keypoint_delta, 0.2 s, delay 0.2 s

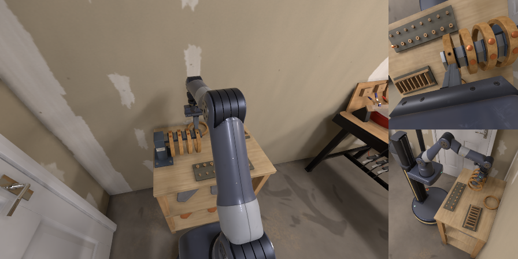R 11 520 584, 4 98 -20, -98 0 -20, 0. Base. Head -10 43. Camera 711, 0 68 73, 100 0 0

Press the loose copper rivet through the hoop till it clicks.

R501520496504499498495499497 B500500500
